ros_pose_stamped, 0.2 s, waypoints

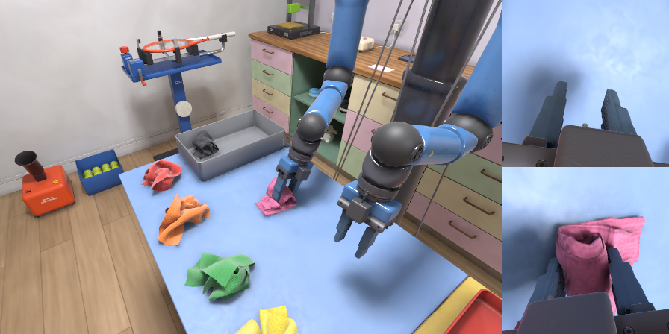R 445 -55 26, 37 -2 -93, 93 -3 37, 47. L 498 220 133, 26 3 -97, 9 -100 -1, 40. Base. Camera 850 402 607, -42 -66 -62, -83 56 -3
right_pose: {position: {x: 0.4451, y: -0.0550, z: 0.0258}, orientation: {x: 0.706, y: 0.682, z: 0.130, w: 0.139}}
right_gripper: {position: 0.0472}
left_pose: {position: {x: 0.4981, y: 0.2201, z: 0.1327}, orientation: {x: -0.990, y: -0.044, z: -0.131, w: 0.008}}
left_gripper: {position: 0.0398}
base: {forward: 0.0000, left: 0.0000, turn_left: 0.000}

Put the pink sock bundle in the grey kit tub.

right_pose: {position: {x: 0.4469, y: -0.0546, z: 0.0244}, orientation: {x: 0.706, y: 0.682, z: 0.130, w: 0.139}}
right_gripper: {position: 0.0422}
